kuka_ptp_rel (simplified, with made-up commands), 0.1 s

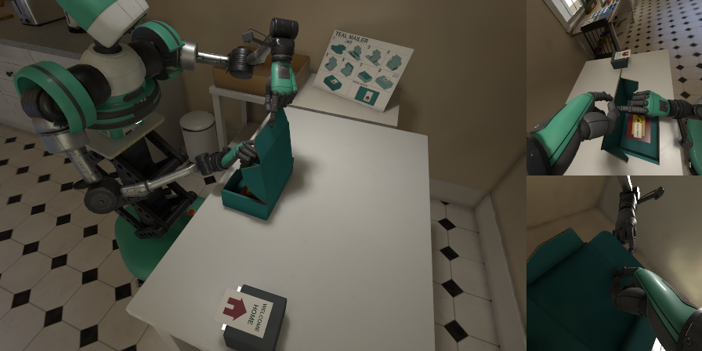R joints 24 11 -48 99 -101 -42 94, 579 27 906, 98 3 -19, 19 18 97, 0, tips 33 78 95, 29 110 121, 5 40 64, -10 38 59, -22 37 55. L joints 85 30 -40 84 82 -100 -1, 553 109 1037, -24 -1 -97, -62 77 14, 0, tips 33 -78 95, 27 -113 120, 5 -40 64, -10 -37 59, -22 -38 55. Torso joints 188. Base. Camera 860 -571 1476, -32 65 -69, 90 44 1

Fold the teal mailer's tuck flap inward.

L: PTP_REL {A1 -2.06, A2 1.62, A3 0.51, A4 3.52, A5 -0.81, A6 2.10, A7 -1.42}
L: SET_index({index_x 0.9, index_y 1.3, index_z 0.2})
